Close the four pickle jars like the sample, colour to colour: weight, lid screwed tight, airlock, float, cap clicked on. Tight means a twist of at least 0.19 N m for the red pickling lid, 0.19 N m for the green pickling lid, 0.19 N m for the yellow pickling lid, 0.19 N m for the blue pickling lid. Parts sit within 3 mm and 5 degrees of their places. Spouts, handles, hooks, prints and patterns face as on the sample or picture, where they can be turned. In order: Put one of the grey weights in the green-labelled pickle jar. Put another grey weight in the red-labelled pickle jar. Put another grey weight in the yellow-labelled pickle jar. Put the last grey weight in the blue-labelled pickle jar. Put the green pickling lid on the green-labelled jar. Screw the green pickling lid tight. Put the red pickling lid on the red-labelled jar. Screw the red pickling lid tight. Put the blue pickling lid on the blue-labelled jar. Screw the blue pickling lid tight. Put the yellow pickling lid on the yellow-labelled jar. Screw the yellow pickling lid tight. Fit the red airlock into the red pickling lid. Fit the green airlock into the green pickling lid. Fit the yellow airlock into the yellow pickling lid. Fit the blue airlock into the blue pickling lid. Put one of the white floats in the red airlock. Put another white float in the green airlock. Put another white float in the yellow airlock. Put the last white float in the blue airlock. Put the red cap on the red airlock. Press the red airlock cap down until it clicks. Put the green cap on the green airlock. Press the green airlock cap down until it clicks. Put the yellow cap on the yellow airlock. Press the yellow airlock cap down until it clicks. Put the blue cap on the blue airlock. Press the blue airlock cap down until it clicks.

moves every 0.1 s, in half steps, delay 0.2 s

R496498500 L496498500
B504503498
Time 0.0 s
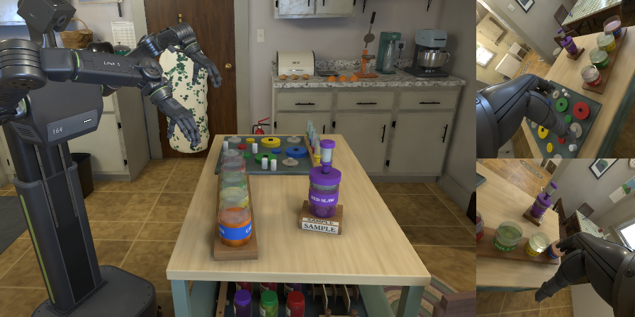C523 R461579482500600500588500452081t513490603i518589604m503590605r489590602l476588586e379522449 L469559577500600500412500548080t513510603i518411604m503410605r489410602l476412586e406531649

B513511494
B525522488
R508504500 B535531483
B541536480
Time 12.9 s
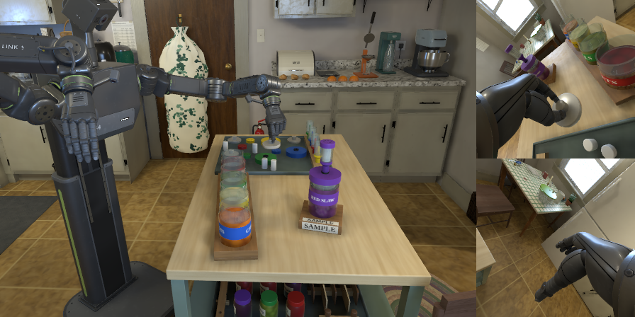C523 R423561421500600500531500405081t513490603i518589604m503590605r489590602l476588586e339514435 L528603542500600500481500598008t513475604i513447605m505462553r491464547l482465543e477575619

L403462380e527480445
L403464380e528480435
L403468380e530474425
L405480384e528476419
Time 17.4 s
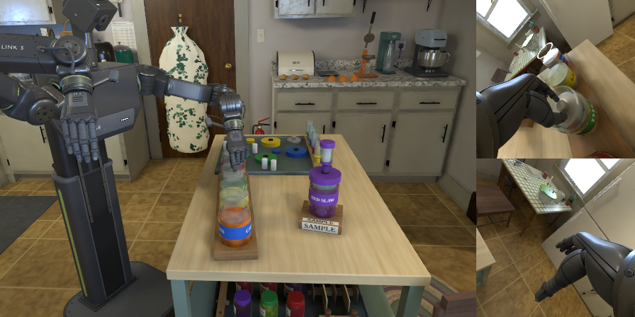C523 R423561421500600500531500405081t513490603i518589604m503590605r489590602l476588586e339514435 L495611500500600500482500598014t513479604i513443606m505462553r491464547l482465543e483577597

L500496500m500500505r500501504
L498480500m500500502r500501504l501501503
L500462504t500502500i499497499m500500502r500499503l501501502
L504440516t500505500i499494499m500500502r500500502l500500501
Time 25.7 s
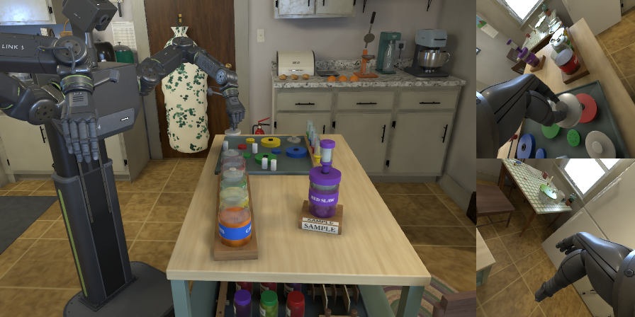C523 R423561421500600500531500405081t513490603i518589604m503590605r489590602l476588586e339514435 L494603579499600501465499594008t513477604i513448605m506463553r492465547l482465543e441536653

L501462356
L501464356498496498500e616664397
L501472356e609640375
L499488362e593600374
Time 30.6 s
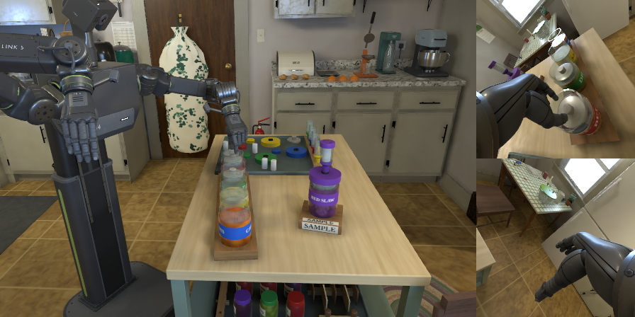C523 R423561421500600500531500405081t513490603i518589604m503590605r489590602l476588586e339514435 L496605529500600500466500594019t513483604i513438605m505464561r491466555l482467549e474576623

L638484513
L650502516498498498500
L651514526
L647522542
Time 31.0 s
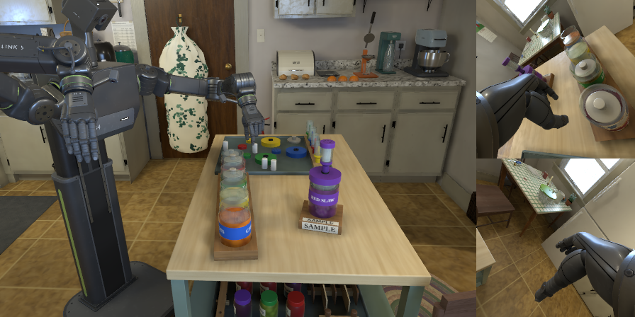C523 R423561421500600500531500405081t513490603i518589604m503590605r489590602l476588586e339514435 L512599529499600500466499594022t513485604i513437606m505464562r491466555l482467550e477575618

L632526569500498498500
L612530593
L587532620
L563534639e483490544
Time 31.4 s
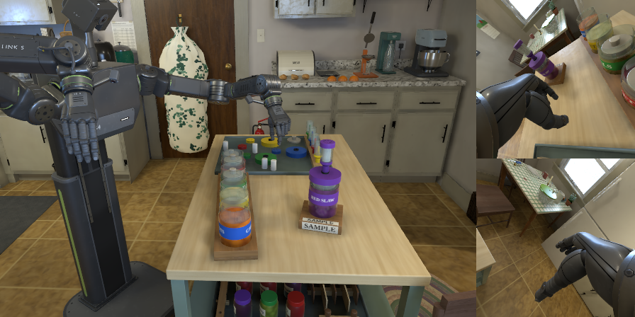C523 R423561421500600500531500405081t513490603i518589604m503590605r489590602l476588586e339514435 L536602537499600500465500594022t513485604i513437606m505464562r491466555l482467550e480575612

L544534649
L530532653
L508532652
L481530646
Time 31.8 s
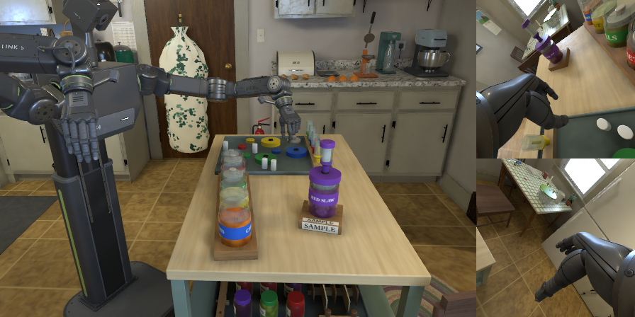C523 R423561421500600500531500405081t513490603i518589604m503590605r489590602l476588586e339514435 L545607556500600499465501594022t513485604i513437606m505464562r491466555l482467550e478574617

L445528631
L409522612
L378520589
L360516571
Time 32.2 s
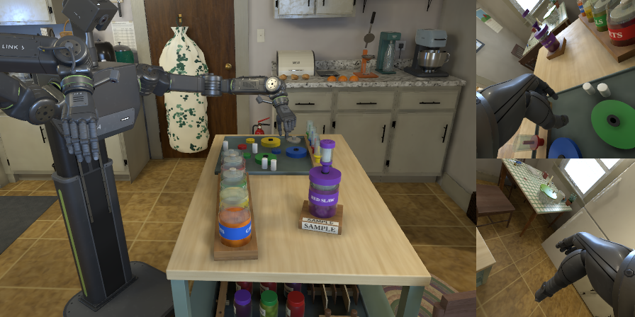C523 R423561421500600500531500405081t513490603i518589604m503590605r489590602l476588586e339514435 L543612578500600499464501593022t513485604i513437606m505464562r491466555l482467550e471572630

L349516556e408338574
L343516546
L343520544
L343528544
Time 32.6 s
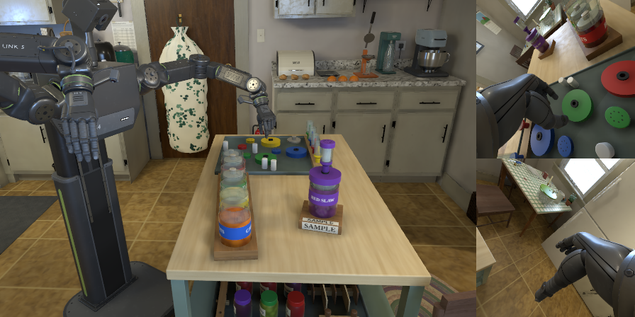C523 R423561422500600500531500405081t513490603i518589604m503590605r489590602l476588586e339514435 L523615589502600500465501594022t513485604i513437606m505464562r491466555l482467550e457553647

L353540542
L369552537498498502500
L405560526
L442558515
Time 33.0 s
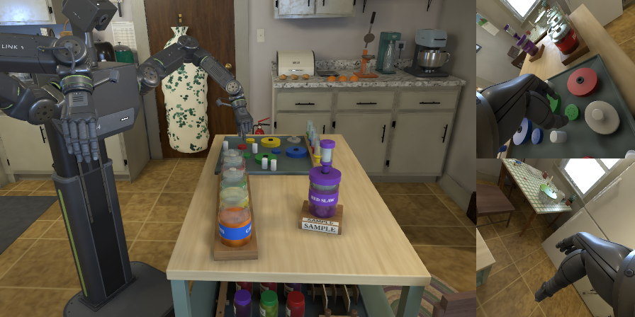C523 R423561421500600500531500405081t513490603i518589604m503590605r489590602l476588586e339514435 L501619596501600500465500593022t513485604i513437606m505464562r491466555l482467550e444535652

L472542507
L488524500
L494510500
hold
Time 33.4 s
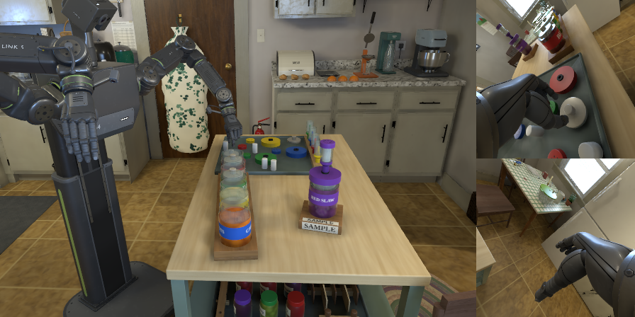C523 R423561421500600500531500405081t513490603i518589604m503590605r489590602l476588586e339514435 L492628599501600499464501593022t513485604i513437606m505464562r491466555l482467550e440535654

hold
hold
L500506500
L500514500
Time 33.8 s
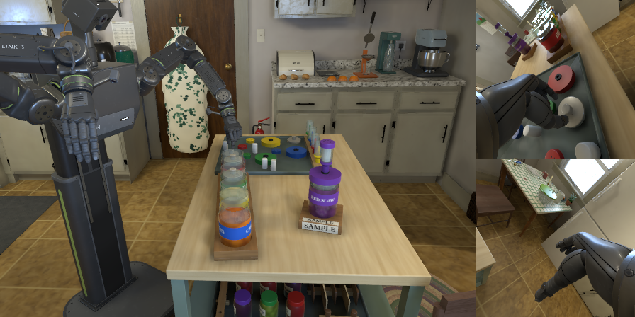C523 R423561421500600500531500405081t513490603i518589604m503590605r489590602l476588586e339514435 L491628599501600499464501593022t513485604i513437606m505464562r491466555l482467550e440536654

L500522500
L498526500t500497500i500504500
L498526500t500495500i500506500
L498524500t500495500i500507500
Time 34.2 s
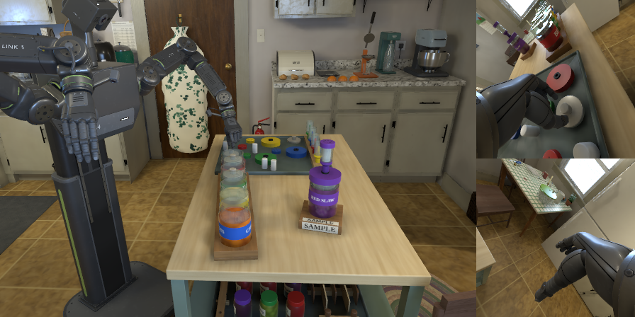C523 R423561421500600500531500405081t513490603i518589604m503590605r489590602l476588586e339514435 L491631598500600499464501593022t513485604i513437606m505464562r491466555l482467550e441537654

L498518500t500495500i500507500
Lt500496500i500507500
Lt500496500i500507499
Lt500496500i501507499
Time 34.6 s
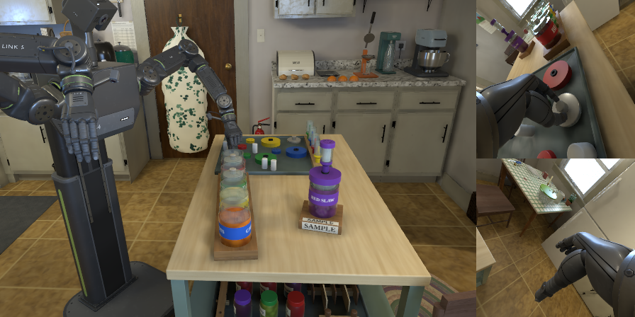C523 R423561421500600500531500405081t513490603i518589604m503590605r489590602l476588586e339514435 L491634598500600499464501593013t513479604i513444606m505464562r491466555l482467550e442539654

Lt500497499
Lt501490497i502511496m500500498r500500499l501500499
Lt501483495i502517494m500500497r500500497l501500498
Lt501481494i502518493
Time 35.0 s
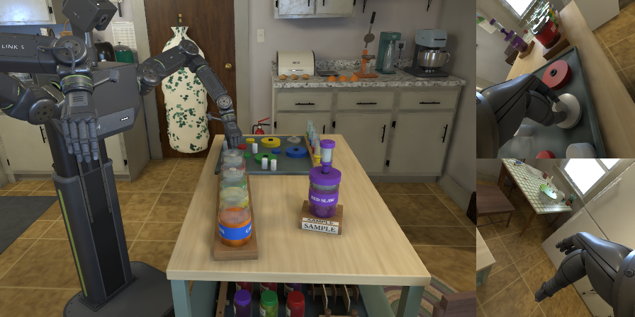C523 R423561421500600500531500405081t513490603i518589604m503590605r489590602l476588586e339514435 L491635598500600499464501593010t513478605i513448606m505464563r491466555l482467550e442540654

L498496500m500500497l501500498
L500480500t502481494i503517493m500500497r500500498l501500498
L506460498r500500498
L526434487m500500497r500500498l500500498
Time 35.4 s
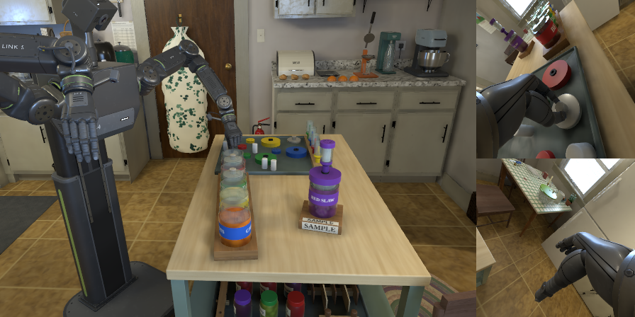C523 R423561421500600500531500405081t513490603i518589604m503590605r489590602l476588586e339514435 L491635598500600499464501593008t513477604i513449605m505463559r491466552l482467547e442540654

L551416473
L583416458m500500497r500500498l500500498e534492481
L607428445
L625446437
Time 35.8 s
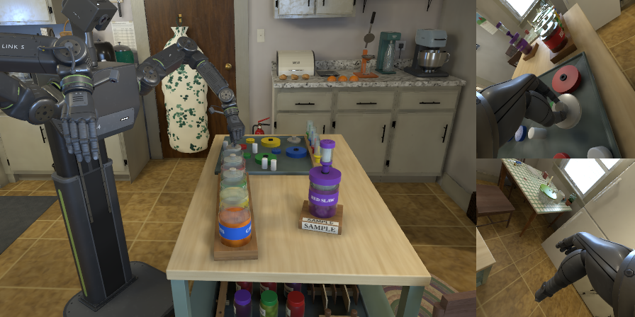C523 R423561421500600500531500405081t513490603i518589604m503590605r489590602l476588586e339514435 L496625596500600499464501593008t513477604i513449605m505463556r492466550l482467545e442537653

L632458431m500499498r500499498l500499499
L634468429
L632474429
L628476423500496498500
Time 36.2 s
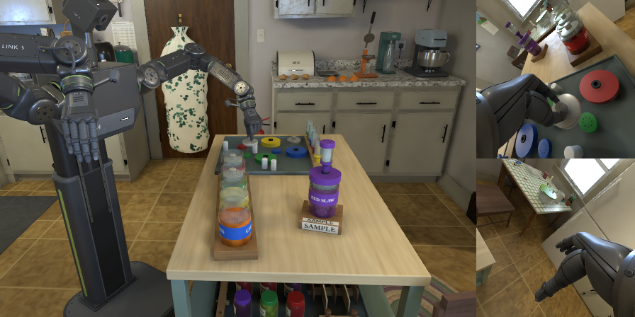C523 R423561421500600500531500405081t513490603i518589604m503590605r489590602l476588586e339514435 L515617586500600500465500594009t513477604i513449605m505463553r492466548l482467544e451543649

L622476413
L607474393
L587470376
L555466359502500498500
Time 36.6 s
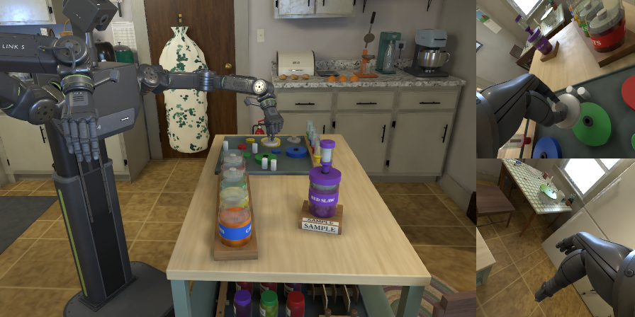C523 R423561421500600500531500405081t513490603i518589604m503590605r489590602l476588586e339514435 L536613573499600499464501593009t513477604i513449605m505462553r492465548l482466543e467573634

L522464349
L492462346
L470464347e536502417
L456464351e530492427
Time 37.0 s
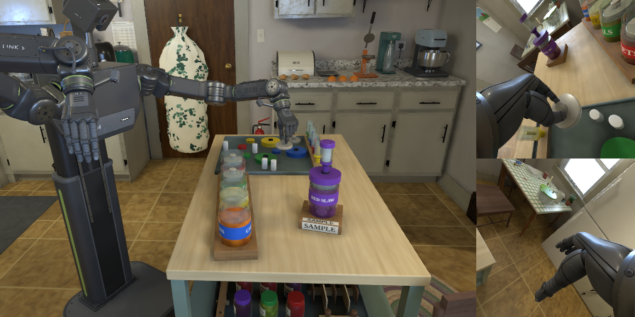C523 R423561421500600500531500405081t513490603i518589604m503590605r489590602l476588586e339514435 L543610554499600500463500593009t513477604i513449605m505462553r492465548l482466543e475578620

L446466353e528486431
L439466355e524488429
L433468360e522490425
L427466362e522482425
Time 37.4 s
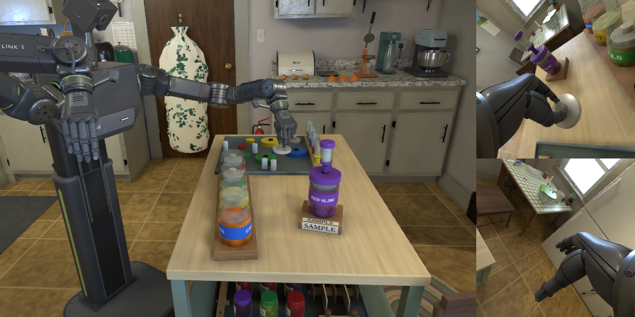C523 R423561421500600500531500405081t513490603i518589604m503590605r489590602l476588586e339514435 L536604529500600501464500593009t513477604i513449605m505462553r492465548l482466543e481577605

L423466366e520480421
L417466370e518472424
L413466372e516468418
L409468376e512470416
